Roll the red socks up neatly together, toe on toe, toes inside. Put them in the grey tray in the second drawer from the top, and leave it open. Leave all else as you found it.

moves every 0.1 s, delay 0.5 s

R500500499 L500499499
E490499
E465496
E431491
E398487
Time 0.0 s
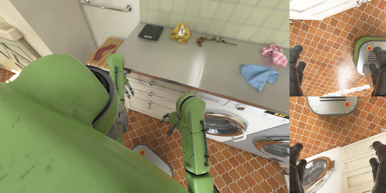C558 R540648293500600500424500564126t518426647i518574647m482574647r482426647e546613222 L462660363500600500576500436126t518574647i518426647m482426647r482574647e470618289 E541558

E380484
E379484
E399487
E433492
R501499499
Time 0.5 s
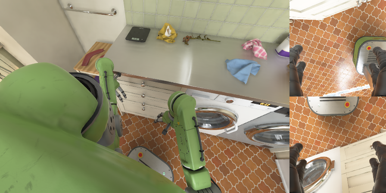C556 R526649300500600500412500547126t518426647i518574647m482574647r482426647e547614231 L436660352500600500588500453126t518574647i518426647m482426647r482574647e458618281 E528556

hold
hold
hold
hold
hold
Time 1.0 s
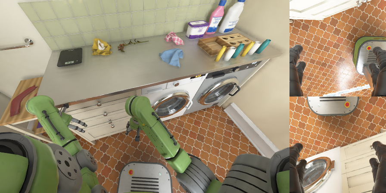C553 R492650303500600500400500501126t518426647i518574647m482574647r482426647e542615252 L388661307500600500600500499126t518574647i518426647m482426647r482574647e441619255 E501553

hold
B496504499
B489510497
B479519494
B470527492
B462534490
B457539488
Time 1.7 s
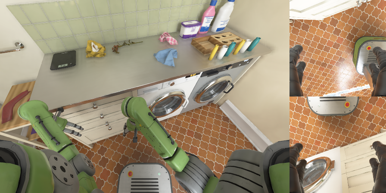C553 R491650302500600499400500499126t518426647i518574647m482574647r482426647e542615252 L386661305500600500600500501126t518574647i518426647m482426647r482574647e440619254 E500553

B453544487
B450547486
B449547486
B450546486
B452544487
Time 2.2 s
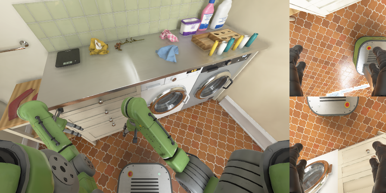C553 R491650302500600500400500499126t518426647i518574647m482574647r482426647e542615252 L387661305500600500600500501126t518574647i518426647m482426647r482574647e440619254 E500553

B457540488
B463534489
B470527491
B478519494
B488511497
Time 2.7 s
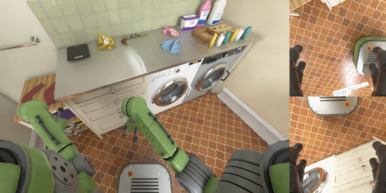C553 R491650303500600500400500499126t518426647i518574647m482574647r482426647e543615253 L387661306500600500600500501126t518574647i518426647m482426647r482574647e441619255 E500553

hold
hold
hold
hold
hold
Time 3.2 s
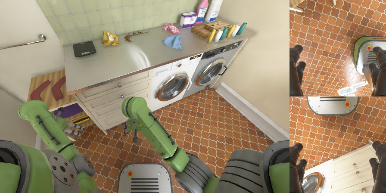C553 R492650303500600500400500499126t518426647i518574647m482574647r482426647e544615254 L388661306500600500600500501126t518574647i518426647m482426647r482574647e442619256 E500553

hold
hold
hold
hold
R501498499 L501497499
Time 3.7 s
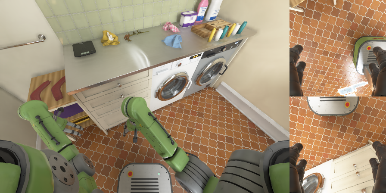C553 R491650302500600500400500499126t518426647i518574647m482574647r482426647e542615252 L387661305500600500600500501126t518574647i518426647m482426647r482574647e440619254 E500553

R501491499e500492500 L501491499e500492500
R500483499e500484500 L500483499e500484500
R501478499e500478500 L500477499e500478500
R501479499e500479500 L501479499e500479500
R501485499e500485500 L501485499e500485500
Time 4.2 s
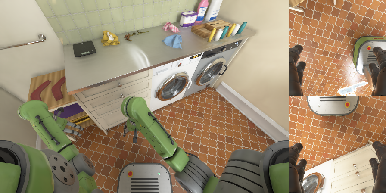C553 R491650302500600500400500499126t518426647i518574647m482574647r482426647e542615252 L387661305500600500600500501126t518574647i518426647m482426647r482574647e440619254 E500553

hold
hold
hold
hold
R520501507 L514501504504515503500t500498500i500502500m500502500r500498500
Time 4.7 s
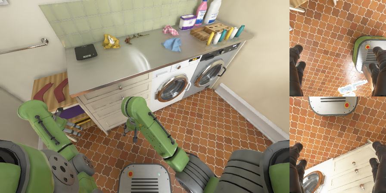C553 R491650303500600500400500499126t518426647i518574647m482574647r482426647e542614252 L387661306500600500600500501126t518574647i518426647m482426647r482574647e440619254 E500553

R540504514 L526503509508530506500t500493500i500507500m500507500r500493500
R551505517 L533504512510537508500t500488500i500512500m500512500r500488500
R551505518 L533504512509537509500t500489500i500511500m500511500r500489500
R550505518 L532506512508537510500t500491500i500511500m500511500r500489500
R550506518 L531506513508537511500t500494500i500511500m500511500r500489500
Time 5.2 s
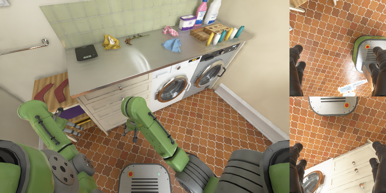C553 R493650304500600500400500499126t518426647i518574647m482574647r482426647e543614252 L388661306499600502600501494126t518573647i518426647m482426647r482573647e442620253 E500553

R550506519 L531506513507537513500t500496500i500511500m500511500r500489500
R550506519 L531506513506536514500t500495500i500511500m500511500r500489500
R550505518 L531506513506535516500t500493500i500511500m500511500r500489500
R550505518 L530506514505535517500t500492500i500511500m500511500r500489500
R500500499500500500500 L500499499500500500500t500491500i500512500m500512500r500489500
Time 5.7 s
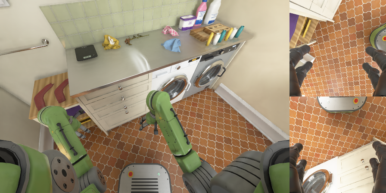C553 R518653313499600499400499499126t518426647i518574647m482574647r482426647e549616248 L404664314489597521574522436098t518558647i518444647m482444647r482556647e453630242 E500553

R480497492 Lt500491500i500512500m500512500r500488500
L489497495t500491500i500512500m500512500r500488500
Lt500492500i500505500m500505500r500495500
Lt500489500i500506500m500506500r500494500
Lt500488500
